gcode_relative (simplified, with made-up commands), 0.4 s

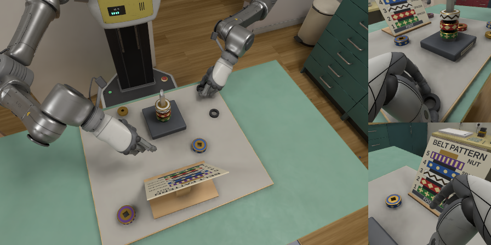R 726 -93 939, -20 46 -86, 91 40 1, 49, tips 11 6 134, 16 96 135, 7 47 80, -11 43 71. L 529 175 837, -24 -44 -87, -87 49 0, 19, tips 15 -23 122, 18 -70 123, 7 -47 77, -11 -43 69. Base. Camera 1077 -112 1561, -49 20 -84, 34 94 3

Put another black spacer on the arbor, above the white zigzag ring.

T1 G91 G1 X7.0 Y-4.8 Z-2.2 A0.0 B0.0 C0.0 S49.2
T2 G91 G1 X9.3 Y-13.1 Z34.3 A0.0 B0.0 C0.0 S3.5
T2 M100 (thumb) 0.2 1.7 0.1
T2 M100 (index) -1.0 -1.9 1.2
T2 M100 (middle) 0.0 0.0 -2.6
T2 M100 (ring) 0.0 -0.1 -4.2
